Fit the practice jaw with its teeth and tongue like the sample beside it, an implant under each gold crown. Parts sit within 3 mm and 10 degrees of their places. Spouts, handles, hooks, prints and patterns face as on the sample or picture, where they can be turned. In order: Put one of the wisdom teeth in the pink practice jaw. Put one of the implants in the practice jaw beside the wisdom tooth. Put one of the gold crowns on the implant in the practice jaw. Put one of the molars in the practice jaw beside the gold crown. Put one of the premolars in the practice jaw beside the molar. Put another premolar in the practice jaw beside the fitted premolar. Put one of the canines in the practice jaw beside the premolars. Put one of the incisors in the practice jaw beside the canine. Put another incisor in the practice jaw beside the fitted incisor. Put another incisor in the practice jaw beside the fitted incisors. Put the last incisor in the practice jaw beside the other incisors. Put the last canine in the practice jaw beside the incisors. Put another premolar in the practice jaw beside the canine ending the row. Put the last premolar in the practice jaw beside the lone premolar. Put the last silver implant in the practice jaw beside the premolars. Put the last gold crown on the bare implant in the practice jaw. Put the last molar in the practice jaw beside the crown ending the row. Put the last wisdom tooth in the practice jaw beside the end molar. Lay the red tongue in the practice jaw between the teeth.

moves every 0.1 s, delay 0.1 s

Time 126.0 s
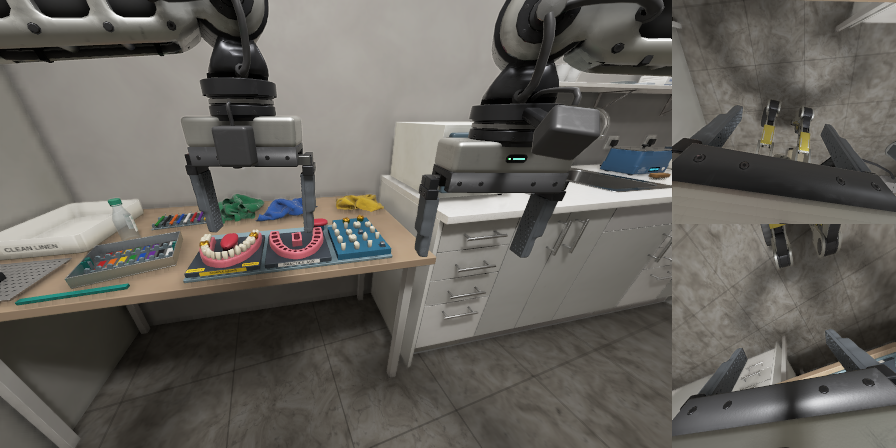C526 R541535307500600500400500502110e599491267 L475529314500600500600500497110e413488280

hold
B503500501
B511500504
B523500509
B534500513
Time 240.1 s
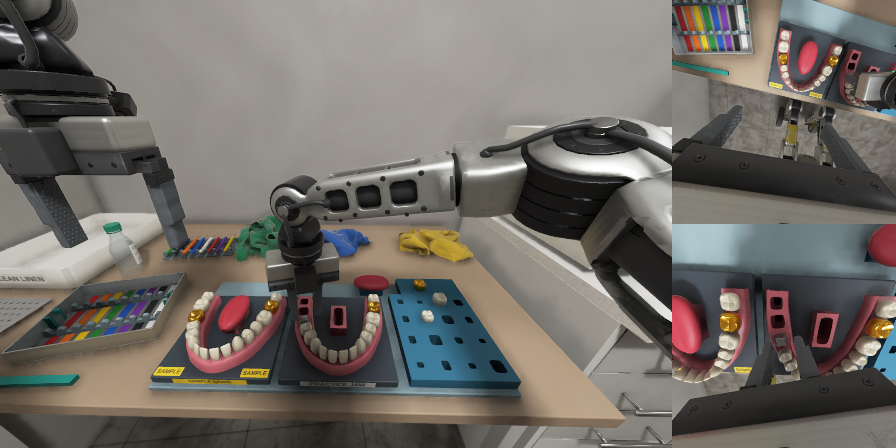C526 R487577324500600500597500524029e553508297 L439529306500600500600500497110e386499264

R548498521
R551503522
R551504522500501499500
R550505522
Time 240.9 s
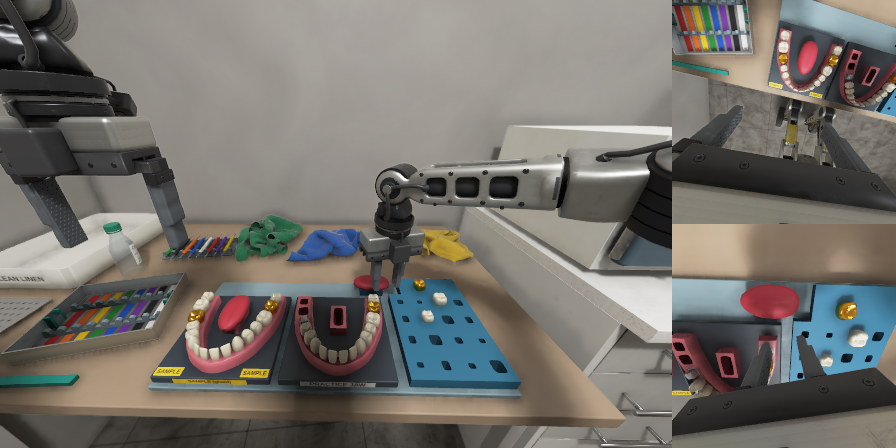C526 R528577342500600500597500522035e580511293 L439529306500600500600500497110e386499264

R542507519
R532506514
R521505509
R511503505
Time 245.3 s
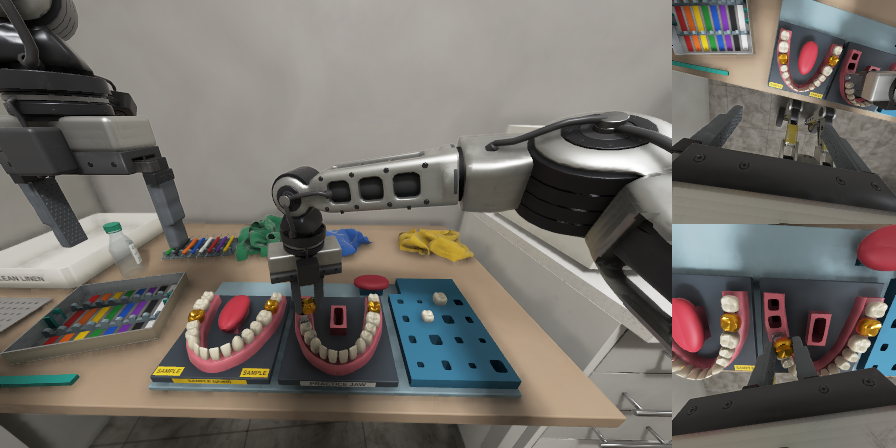C526 R486575324500600500597500524025e552508297 L439529306500600500600500497110e386499264

hold
R500500500
hold
R500500500
R500503500
R501507500
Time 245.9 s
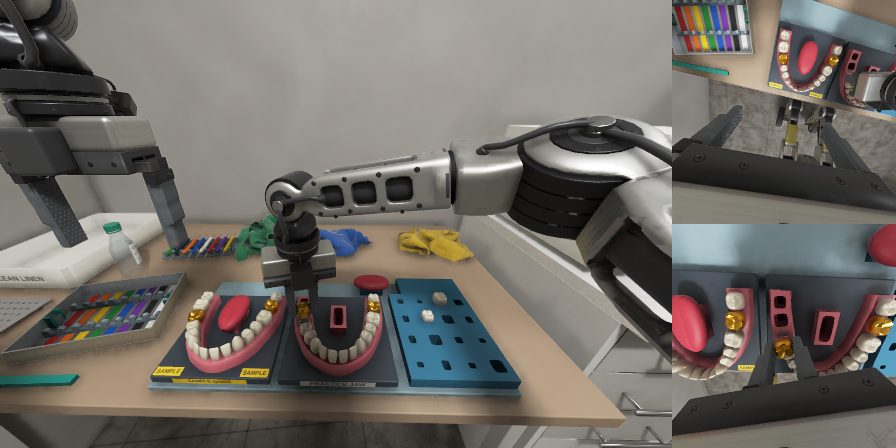C526 R484576324500600500597500524025e550508297 L439529306500600500600500497110e386499264

R501510500
R501511500e499501500
R500511500
R500511500
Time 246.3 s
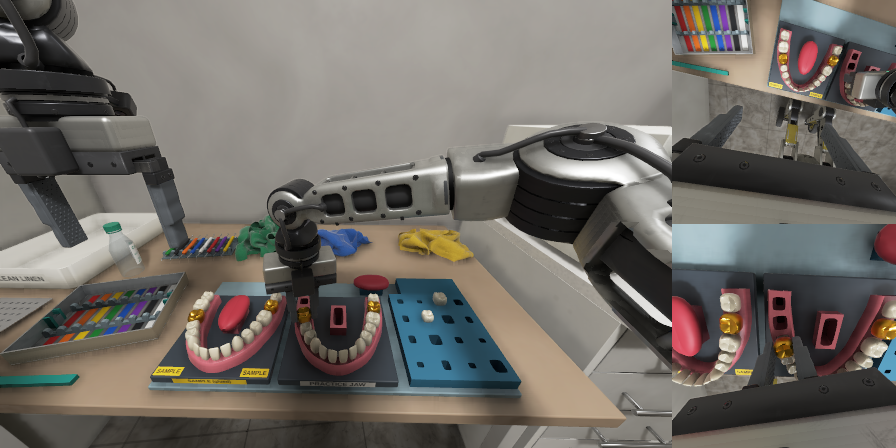C526 R485580324500600500597500524025e550510297 L439529306500600500600500497110e386499264

R501512500
R500512500
R500513500
hold
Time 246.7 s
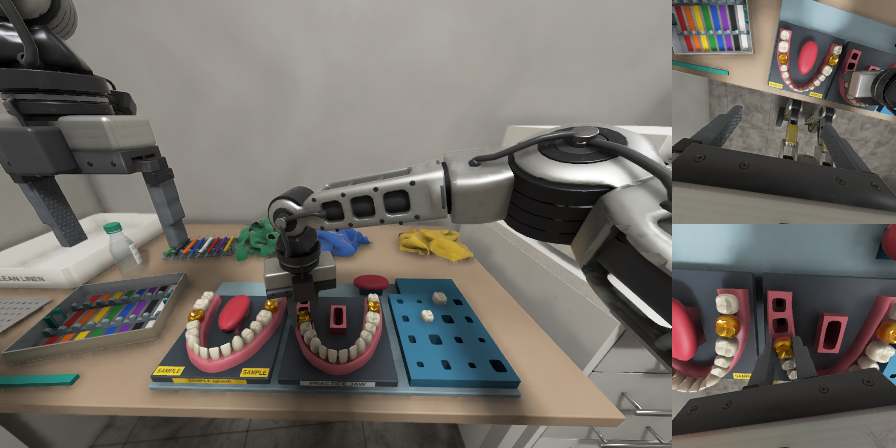C526 R484582324500600500597500524025e550510298 L439529306500600500600500497110e386499264

hold
R501507499
R501502499500500500510
R501501499
hold
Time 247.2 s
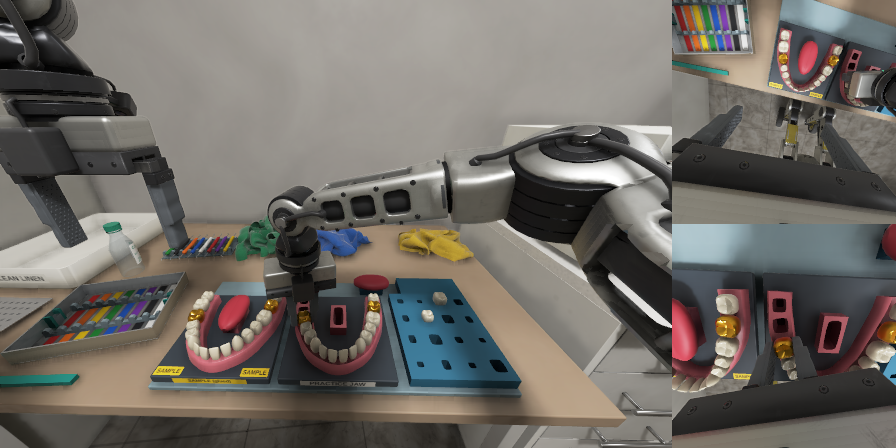C526 R485582324500600500597500524033e550510298 L439529306500600500600500497110e386499264

hold
R500498501
R500490501
R501481501
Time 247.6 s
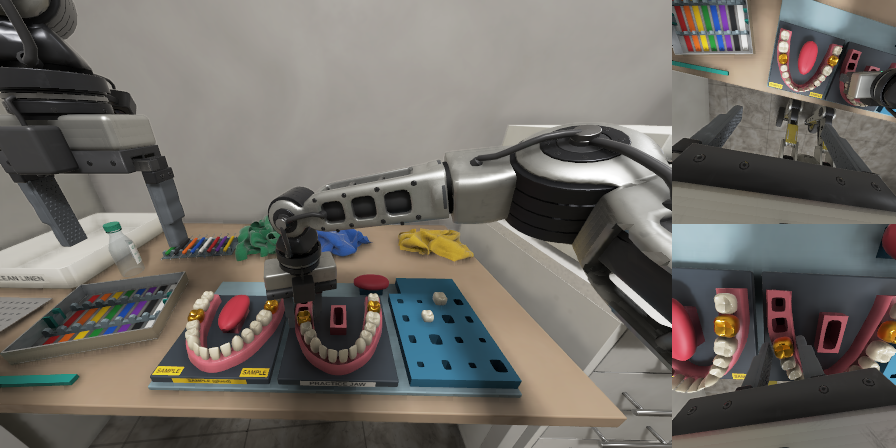C526 R485582324500600500597500524034e550510298 L439529306500600500600500497110e386499264

R506470501500501500500
R513464503500503500500
R529471507500504500500
R543483510499504500500
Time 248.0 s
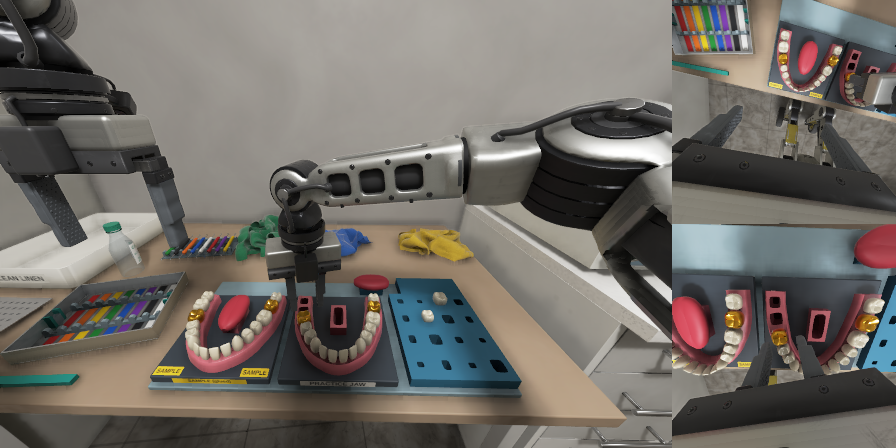C526 R487570324500600501598500522034e553505296 L439529306500600500600500497110e386499264

R551495512499505500500
R553502512500505499500
R553507512500505499500
R552510513500505500500
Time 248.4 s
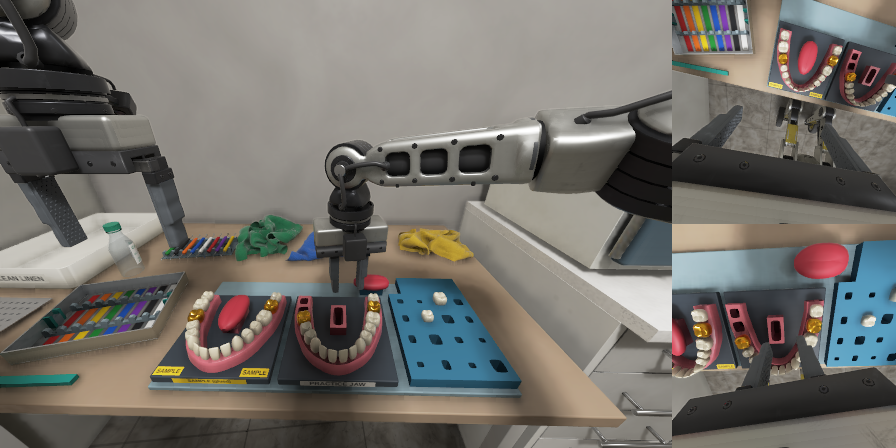C526 R507567329500600500599500515034e570503293 L439529306500600500600500497110e386499264

R552512513500505500500e535506490
R551513512500504499500e532506489
R551514512500504499500e530509489
R550516512500505500500e528511489
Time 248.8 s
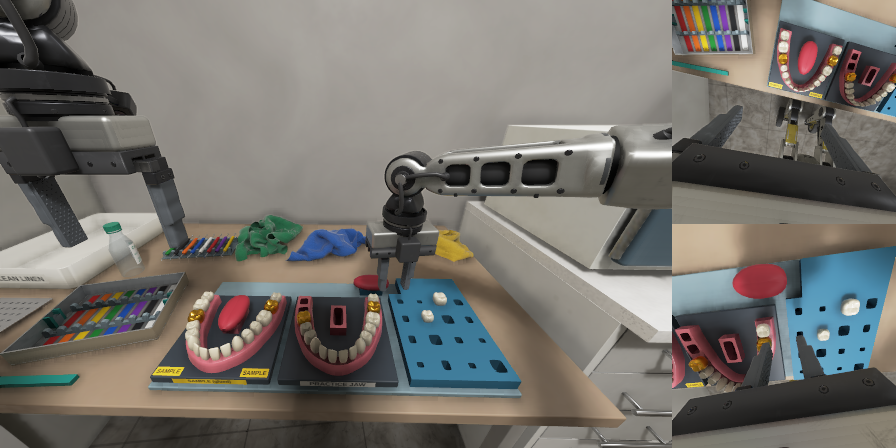C526 R530571334500600500600500508034e585506289 L439529306500600500600500497110e386499264

R547516512500505500500
R542515510500505500500
R532513507500504500500
R521509505
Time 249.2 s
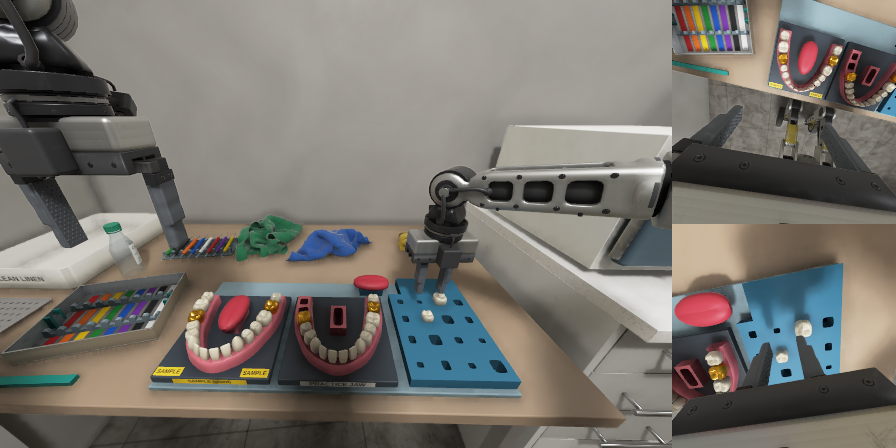C526 R550578338500600500600500501034e596511284 L439529306500600500600500497110e386499264

R510505503500501499500
hold
hold
hold
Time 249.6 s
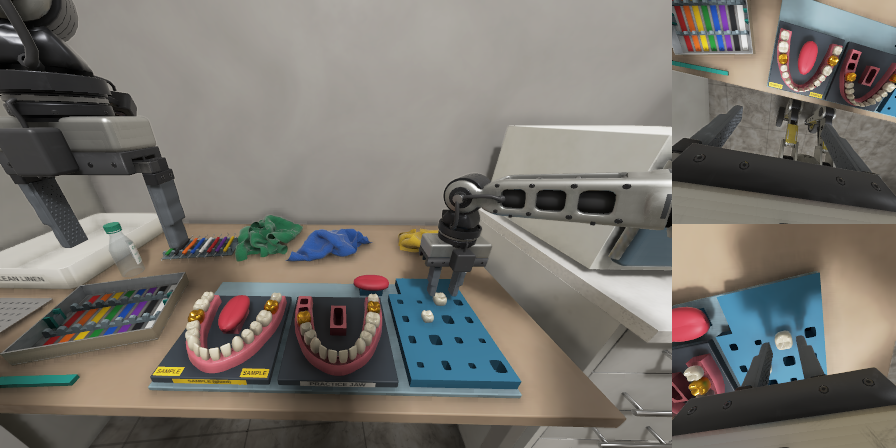C526 R555581339500600500600500499034e598513283 L439529306500600500600500497110e386499264

R499504500500503500500
R499509500500505500500
R500512500
R500511500
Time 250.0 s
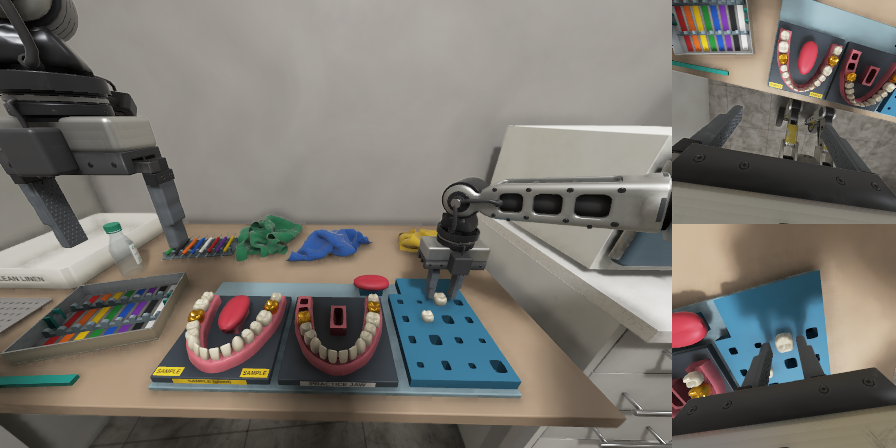C526 R555583339500600500600500494034e598513283 L439529306500600500600500497110e386499264

R500508499
R500504500
hold
hold
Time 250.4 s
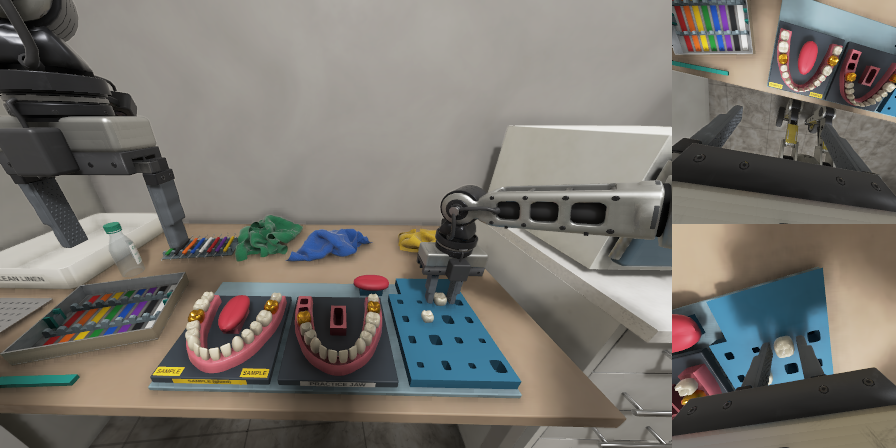C526 R555586339500600500600500494034e598515284 L439529306500600500600500497110e386499264

R500500500500500500465
hold
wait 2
R500499500
R500492500
